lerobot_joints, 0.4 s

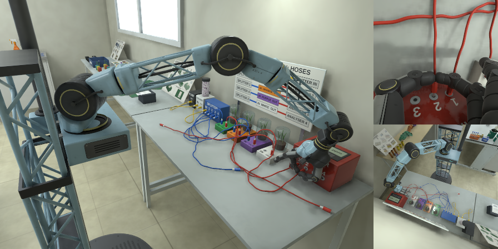R joints 30 69 -4 57 23 66 -137, 805 -375 38, 1 34 -94, -6 94 34, 0, tips 0 -13 158, 30 95 176, 0 8 161, -30 95 176. Torso joints 609. Base. Camera -23 -839 659, 46 78 -43, 86 -51 0
{"j1.pos": 30.3, "j2.pos": 69.1, "j3.pos": -4.2, "j4.pos": 57.3, "j5.pos": 22.9, "j6.pos": 66.2, "j7.pos": -137.5, "grip.pos": 0, "thumb_x.pos": 0.0, "thumb_y.pos": -13.2, "thumb_z.pos": 158.4, "index_x.pos": 30.3, "index_y.pos": 95.3, "index_z.pos": 175.8, "middle_x.pos": 0.0, "middle_y.pos": 8.1, "middle_z.pos": 160.9, "ring_x.pos": -30.3, "ring_y.pos": 95.4, "ring_z.pos": 176.1, "t1.pos": 608.8, "forward.pos": 0.0, "left.pos": 0.0, "turn_left.pos": 0.0}

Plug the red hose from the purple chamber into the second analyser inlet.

{"j1.pos": 30.4, "j2.pos": 69.2, "j3.pos": -4.1, "j4.pos": 57.1, "j5.pos": 22.9, "j6.pos": 66.2, "j7.pos": -137.3, "grip.pos": 0, "thumb_x.pos": 0.0, "thumb_y.pos": -1.6, "thumb_z.pos": 151.2, "index_x.pos": 30.3, "index_y.pos": 95.1, "index_z.pos": 176.0, "middle_x.pos": 0.0, "middle_y.pos": -10.9, "middle_z.pos": 147.6, "ring_x.pos": -30.3, "ring_y.pos": 95.3, "ring_z.pos": 176.2, "t1.pos": 608.8, "forward.pos": 0.1, "left.pos": 0.0, "turn_left.pos": 0.0}
